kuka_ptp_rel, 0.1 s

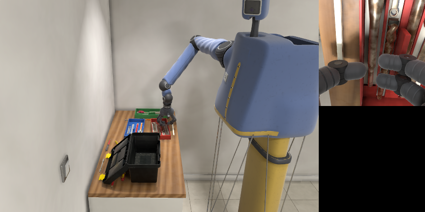R joints 59 89 -105 116 -53 -31 115, 355 -685 43, -2 -23 -97, 100 -6 0, 14, tips 0 -19 158, 15 18 160, -15 17 160. Torso joints 904. Base. Camera 718 1294 1061, -14 -91 -39, -99 15 1

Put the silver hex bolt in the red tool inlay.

GRIP(17.1)
